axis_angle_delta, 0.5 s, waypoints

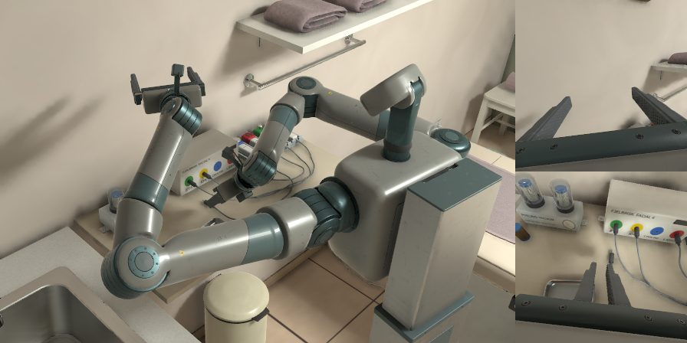R 469 238 979, 64 11 -76, 17 -99 0, 21. L 529 350 1378, 93 -35 -9, -34 -94 3, 128. Camera -661 974 2020, 65 -51 -57, -60 -80 3

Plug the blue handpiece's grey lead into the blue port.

right position: 4.8 0.1 -2.5
left position: 0.0 0.0 0.0; rotation: -0.10 -0.14 0.99 0.1
